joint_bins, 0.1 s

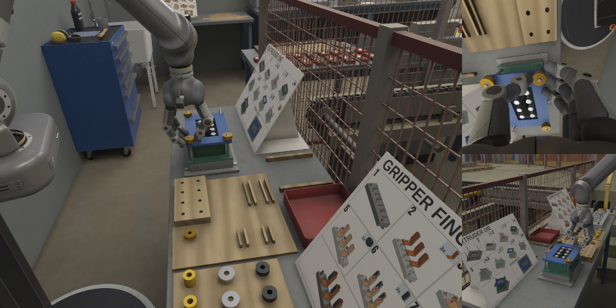R joints -50 28 -49 121 18 51 170, 503 62 995, 0 1 -100, -92 39 0, 24, tips 0 -24 176, 30 17 177, 0 23 179, -30 17 177. Torso joints 816. Base. Camera 341 -744 1427, 29 80 -53, 93 -36 -4

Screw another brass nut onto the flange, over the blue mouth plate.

128 128 128 128 128 128 128 15 128 128 128 128 128 128 128 129 128 128 128 128 128 128 128 128
